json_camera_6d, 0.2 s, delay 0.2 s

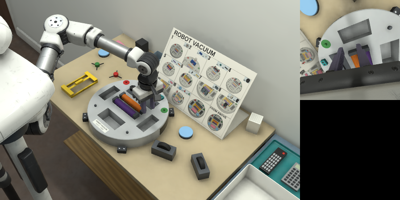R -8 30 1354, 0 70 72, -80 43 -42, 31. Base. Camera 1906, 0 -70 -72
{"arm": {"position": [-0.008, 0.030, 1.354], "rotation": [0.597, 0.575, -0.559, -0.802, 0.430, -0.415], "gripper": 0.031}, "base": [0.000, 0.000, 0.000]}

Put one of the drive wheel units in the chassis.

{"arm": {"position": [0.064, 0.086, 1.299], "rotation": [0.473, 0.631, -0.614, -0.881, 0.344, -0.325], "gripper": 0.034}, "base": [0.000, 0.000, 0.000]}
